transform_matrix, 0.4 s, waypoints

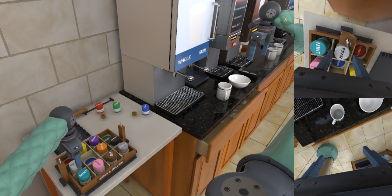R 507 -537 330, 0 0 -100, 0 -100 0, 110. L 644 422 73, 0 0 -100, 98 18 0, 56. Base. Camera 6 503 717, 70 -48 -53, -58 -82 -2
right matrix: 1.000 0.000 -0.002 0.507 0.000 -1.000 0.000 -0.537 -0.002 0.000 -1.000 0.330; gripper: 0.110
left matrix: -0.181 0.984 -0.001 0.644 0.984 0.181 -0.002 0.422 -0.002 -0.001 -1.000 0.073; gripper: 0.056
base: 0.000 0.000 0.000

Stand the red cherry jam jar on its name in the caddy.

right matrix: 1.000 0.000 -0.001 0.509 0.000 -1.000 0.000 -0.538 -0.001 0.000 -1.000 0.329
left matrix: -0.181 0.984 0.000 0.728 0.984 0.181 0.000 0.361 0.000 0.000 -1.000 0.090
